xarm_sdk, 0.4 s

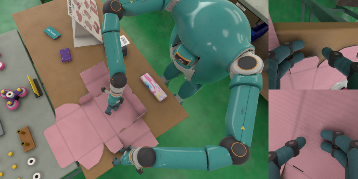R 577 11 825, 31 15 -94, -84 -43 -34, 24, tips 0 -21 145, 12 20 146, -12 20 146. L 658 231 830, 35 -28 -89, 93 9 34, 29, tips 0 23 145, 12 -23 147, -12 -23 147. Base. Camera 653 271 1678, -26 -32 -91, -84 54 5
right.set_servo_cartesian([576.9, 10.7, 824.8, -160.1, -0.4, -63.1])
right.set_gripper_position(165)
right.move_thumb(0.0, -21.3, 145.3)
right.move_index(11.5, 20.3, 146.4)
right.move_middle(-11.5, 20.1, 146.3)
left.set_servo_cartesian([658.3, 230.5, 829.6, 159.0, 17.2, 89.2])
left.set_gripper_position(198)
left.move_thumb(0.0, 23.5, 145.3)
left.move_index(11.5, -22.7, 146.8)
left.move_middle(-11.5, -23.1, 146.6)
base.move(0.0, 0.0, 0.0)

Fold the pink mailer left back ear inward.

right.set_servo_cartesian([575.8, 9.1, 808.6, -160.4, -0.4, -63.0])
right.set_gripper_position(267)
right.move_thumb(0.0, -21.6, 145.8)
right.move_index(11.5, 32.3, 150.4)
right.move_middle(-11.5, 37.1, 151.3)
left.set_servo_cartesian([662.0, 199.8, 856.0, 159.0, 17.1, 89.3])
left.set_gripper_position(200)
left.move_thumb(0.0, 23.1, 145.0)
left.move_index(11.5, -22.5, 146.6)
left.move_middle(-11.5, -22.9, 146.7)
base.move(0.0, 0.2, 0.1)
